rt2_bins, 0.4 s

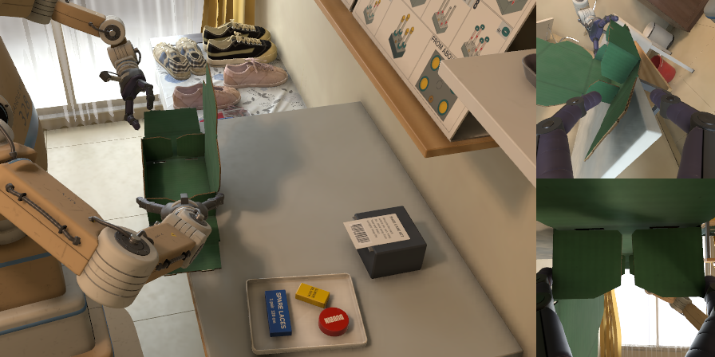R 370 -127 905, 17 89 -43, -97 21 6, 126, tips 0 -82 142, 0 88 138. L 362 216 898, -1 -98 -19, -50 17 -85, 53, tips 0 35 146, 0 -35 147. Base. Camera 137 -1188 1873, 29 71 -65, 93 -36 2

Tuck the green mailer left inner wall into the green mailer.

0 129 127 128 128 128 128 0 128 128 128 128 128 128 154 86 137 139 62 90 147 128 128 128 128 128 128 128 128 128
